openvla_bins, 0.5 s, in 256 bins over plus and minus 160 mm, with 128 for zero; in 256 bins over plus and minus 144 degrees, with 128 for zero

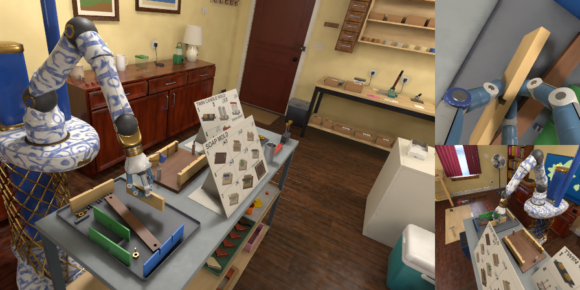R -254 169 935, 18 93 31, -48 36 -80, 14, tips 0 -11 148, 13 11 147, -13 11 147. Base. Camera 1549, 13 -87 -47

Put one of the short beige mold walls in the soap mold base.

149 50 192 128 127 128 0 128 128 128 128 128 128 128 128 128 128 128 128
